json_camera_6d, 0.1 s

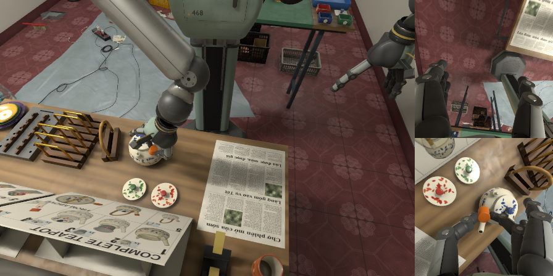R -163 32 667, -40 45 80, -66 -75 9, 17, tips 0 -18 145, 23 78 145, 0 17 146, -23 78 145. L 436 -140 606, 0 57 82, -100 -4 3, 126, tips 0 76 145, 23 -74 147, 0 -74 147, -23 -74 147. Base. Camera 1506, 0 -57 -82
{"right": {"position": [-0.163, 0.032, 0.667], "rotation": [-0.638, 0.491, -0.593, -0.659, -0.747, 0.091], "gripper": 0.017, "thumb": [0.000, -0.018, 0.145], "index": [0.023, 0.078, 0.145], "middle": [0.000, 0.017, 0.146], "ring": [-0.023, 0.078, 0.145]}, "left": {"position": [0.436, -0.140, 0.606], "rotation": [-0.051, 0.820, -0.571, -0.999, -0.043, 0.028], "gripper": 0.126, "thumb": [0.000, 0.076, 0.145], "index": [0.023, -0.074, 0.147], "middle": [0.000, -0.074, 0.147], "ring": [-0.023, -0.074, 0.147]}, "base": [0.000, 0.000, 0.000]}

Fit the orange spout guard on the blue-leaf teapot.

{"right": {"position": [-0.118, 0.012, 0.678], "rotation": [-0.702, 0.338, -0.627, -0.512, -0.851, 0.114], "gripper": 0.002, "thumb": [0.000, -0.003, 0.139], "index": [0.023, 0.078, 0.145], "middle": [0.000, -0.005, 0.136], "ring": [-0.023, 0.078, 0.145]}, "left": {"position": [0.436, -0.140, 0.606], "rotation": [-0.051, 0.818, -0.572, -0.999, -0.042, 0.028], "gripper": 0.126, "thumb": [0.000, 0.076, 0.145], "index": [0.023, -0.074, 0.147], "middle": [0.000, -0.074, 0.147], "ring": [-0.023, -0.074, 0.147]}, "base": [0.000, 0.000, 0.000]}
